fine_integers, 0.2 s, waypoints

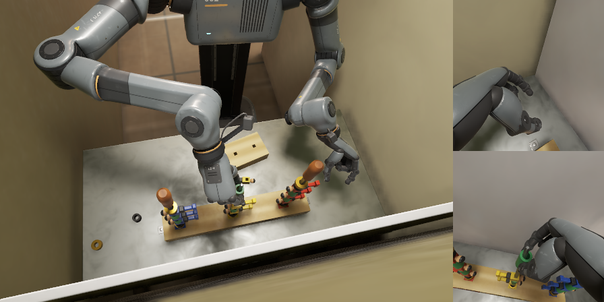R 598 -47 315, -3 37 -93, 99 -10 -7, 8, tips 17 27 123, 25 59 125, 6 45 64, -14 43 56. L 543 278 167, 66 -16 -73, -9 -99 14, 29, tips 17 -15 123, 26 -78 125, 6 -43 75, -13 -40 66. Camera 770 -117 949, -40 8 -91, 10 99 4
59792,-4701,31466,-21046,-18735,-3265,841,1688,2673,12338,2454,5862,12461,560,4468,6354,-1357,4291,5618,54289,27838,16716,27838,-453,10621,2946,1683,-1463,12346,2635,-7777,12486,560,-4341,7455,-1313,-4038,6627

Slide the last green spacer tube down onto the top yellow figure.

59757,-4797,30928,-20160,-17948,-4282,0,1885,4372,11938,2354,4462,11961,560,4470,6345,-1346,4295,5610,54278,27869,16718,27830,-465,10601,2946,1694,-1465,12348,2626,-7757,12486,560,-4375,7427,-1315,-4027,6630
